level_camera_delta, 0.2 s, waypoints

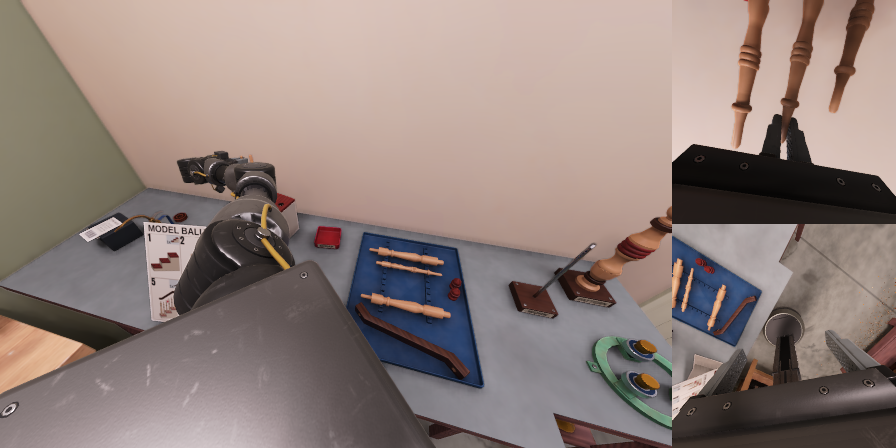R 395 193 20, 0 100 0, 50 0 -87, 110. L -374 419 840, 47 26 85, -88 0 48, 9. Base. Head 60 42. Camera 758, 0 67 74, 100 0 0

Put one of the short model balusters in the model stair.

R500500500 L500507500499500501491 B500500500
